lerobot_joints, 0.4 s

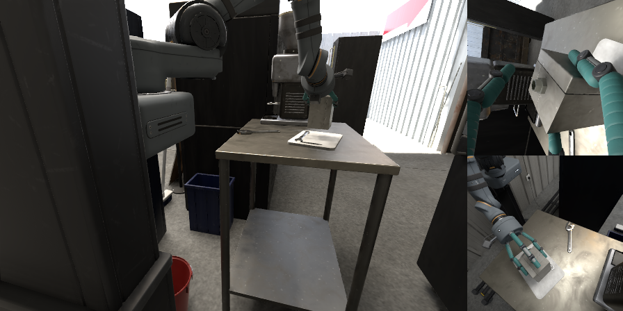R joints 29 18 46 115 127 61 25, 693 -400 1042, 89 -26 -37, -42 -78 -46, 94. Torso joints 810. Base. Camera -260 -276 1101, 92 24 -32, 25 -97 0
{"j1.pos": 28.9, "j2.pos": 17.7, "j3.pos": 45.9, "j4.pos": 115.5, "j5.pos": 127.3, "j6.pos": 61.4, "j7.pos": 24.6, "grip.pos": 73, "t1.pos": 810.4, "forward.pos": 0.0, "left.pos": 0.0, "turn_left.pos": 0.0}

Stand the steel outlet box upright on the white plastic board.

{"j1.pos": 29.9, "j2.pos": 18.8, "j3.pos": 49.1, "j4.pos": 114.6, "j5.pos": 126.7, "j6.pos": 63.8, "j7.pos": 22.4, "grip.pos": 58, "t1.pos": 810.7, "forward.pos": -0.1, "left.pos": 0.1, "turn_left.pos": 0.0}
